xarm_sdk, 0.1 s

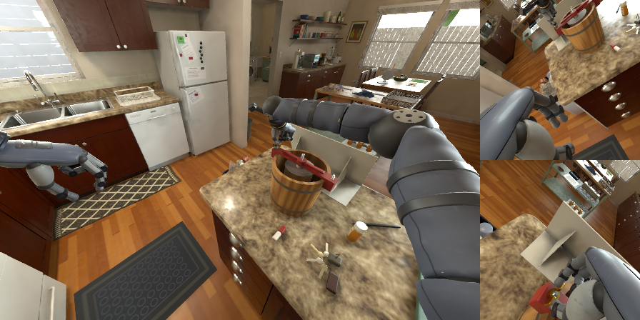R 711 -249 1138, 1 0 -100, 66 -75 0, 8, tips 11 31 123, 17 64 125, 6 43 69, -10 40 61, -21 40 55. L 419 301 1244, 0 0 -100, -62 78 0, 30, tips 15 -24 124, 24 -69 125, 6 -69 125, -10 -40 66, -21 -39 59. Base. Camera 137 -10 1514, 79 -10 -61, -12 -99 0
right.set_servo_cartesian([711.0, -249.4, 1138.2, 179.9, -0.4, 41.3])
right.set_gripper_position(70)
right.move_thumb(11.4, 30.8, 122.9)
right.move_index(17.4, 64.1, 124.6)
right.move_middle(6.1, 43.3, 69.1)
right.move_ring(-9.7, 40.2, 61.0)
right.move_little(-20.8, 40.1, 55.1)
left.set_servo_cartesian([419.4, 300.8, 1244.3, -179.9, 0.1, -141.7])
left.set_gripper_position(262)
left.move_thumb(15.0, -24.4, 124.3)
left.move_index(23.7, -69.0, 125.2)
left.move_middle(6.3, -68.9, 125.1)
left.move_ring(-9.6, -39.7, 66.4)
left.move_little(-21.5, -39.1, 59.3)
base.move(0.0, 0.0, 0.0)

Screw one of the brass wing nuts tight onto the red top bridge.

right.set_servo_cartesian([710.3, -249.2, 1138.1, 179.7, -0.1, 29.0])
right.set_gripper_position(0)
right.move_thumb(16.0, 39.5, 121.3)
right.move_index(17.4, 54.6, 122.0)
right.move_middle(6.1, 43.3, 66.2)
right.move_ring(-9.7, 40.2, 59.3)
right.move_little(-20.9, 40.0, 53.1)
left.set_servo_cartesian([418.6, 300.5, 1244.5, -179.9, 0.1, -141.7])
left.set_gripper_position(258)
left.move_thumb(15.3, -25.1, 124.3)
left.move_middle(5.5, -68.4, 124.3)
left.move_ring(-9.7, -40.2, 66.9)
left.move_little(-21.4, -39.2, 59.3)
